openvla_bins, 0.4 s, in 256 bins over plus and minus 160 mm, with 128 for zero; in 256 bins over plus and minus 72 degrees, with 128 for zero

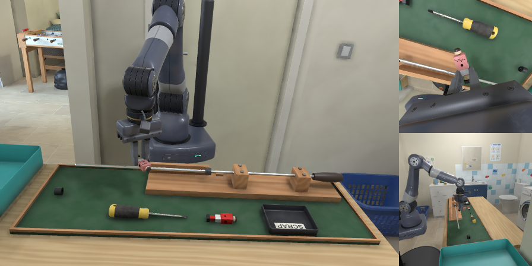R -167 74 839, -8 90 43, -81 19 -56, 18. Base. Camera 1332, 8 -91 -42

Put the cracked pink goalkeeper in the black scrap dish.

214 142 113 130 103 117 0 128 128 128
